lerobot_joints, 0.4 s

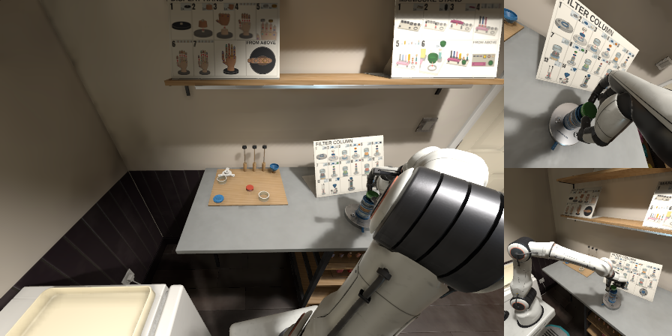R joints 58 8 102 18 47 -63, 456 -452 1038, 1 -1 -100, 91 -42 1, 22, tips 23 37 155, 24 95 156, 9 64 89, -14 61 80, -31 59 72. Torso joints 469. Base. Camera 27 139 1553, 81 -14 -57, -17 -99 0
{"j1.pos": 57.5, "j2.pos": 8.3, "j3.pos": 101.9, "j4.pos": 18.1, "j5.pos": 47.2, "j6.pos": -63.5, "grip.pos": 16, "thumb_x.pos": 22.6, "thumb_y.pos": 36.5, "thumb_z.pos": 155.4, "index_x.pos": 24.1, "index_y.pos": 95.0, "index_z.pos": 155.9, "middle_x.pos": 9.3, "middle_y.pos": 64.4, "middle_z.pos": 88.8, "ring_x.pos": -14.0, "ring_y.pos": 60.9, "ring_z.pos": 79.6, "little_x.pos": -31.5, "little_y.pos": 59.4, "little_z.pos": 72.4, "t1.pos": 468.6, "forward.pos": 0.0, "left.pos": 0.0, "turn_left.pos": 0.0}

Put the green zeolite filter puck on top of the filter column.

{"j1.pos": 58.1, "j2.pos": 8.9, "j3.pos": 101.5, "j4.pos": 18.6, "j5.pos": 47.4, "j6.pos": -64.8, "grip.pos": 5, "thumb_x.pos": 22.9, "thumb_y.pos": 42.9, "thumb_z.pos": 153.8, "index_x.pos": 25.1, "index_y.pos": 90.0, "index_z.pos": 153.9, "middle_x.pos": 9.3, "middle_y.pos": 64.4, "middle_z.pos": 88.7, "ring_x.pos": -14.3, "ring_y.pos": 60.5, "ring_z.pos": 80.0, "little_x.pos": -31.0, "little_y.pos": 59.3, "little_z.pos": 72.4, "t1.pos": 468.7, "forward.pos": 0.0, "left.pos": 0.1, "turn_left.pos": 0.0}
